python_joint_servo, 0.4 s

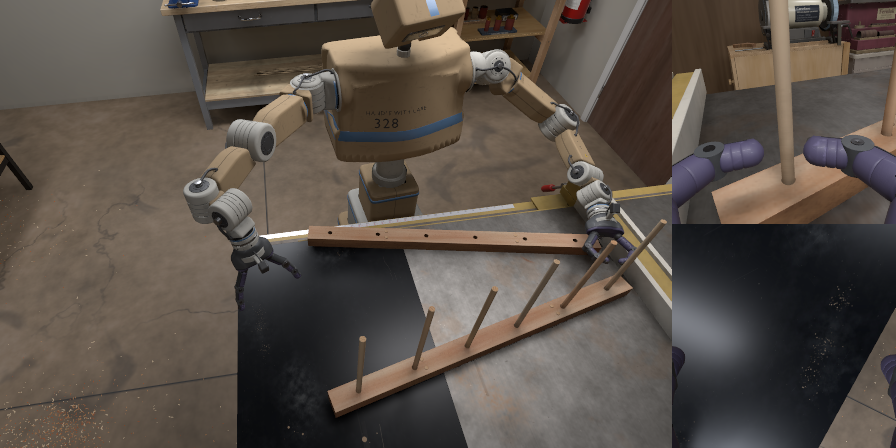R joints 95 37 4 2 -84 -79 120, 525 -480 146, 24 17 -96, 32 -94 -9, 126, tips 0 -75 146, 0 74 147. L joints 34 52 -43 74 1 12 148, 633 385 99, 93 -36 -7, -37 -93 -1, 23, tips 0 20 130, 0 -20 130. Torso joints 491. Base. Camera 1092 -436 987, -65 14 -75, 23 97 -2
right.servo_j([1.657, 0.638, 0.064, 0.028, -1.473, -1.387, 2.095])
right.gripper.move(0.126)
right.move_thumb(0.000, -0.075, 0.146)
right.move_index(0.000, 0.074, 0.147)
left.servo_j([0.599, 0.899, -0.745, 1.290, 0.013, 0.216, 2.586])
left.gripper.move(0.023)
left.move_thumb(0.000, 0.020, 0.130)
left.move_index(0.000, -0.020, 0.130)
torso.move(0.491)
base.move(0.000, 0.000, 0.000)

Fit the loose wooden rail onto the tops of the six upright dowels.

right.servo_j([1.751, 0.567, -0.119, 0.185, -1.480, -1.238, 2.055])
left.servo_j([0.598, 0.900, -0.745, 1.291, 0.013, 0.216, 2.586])
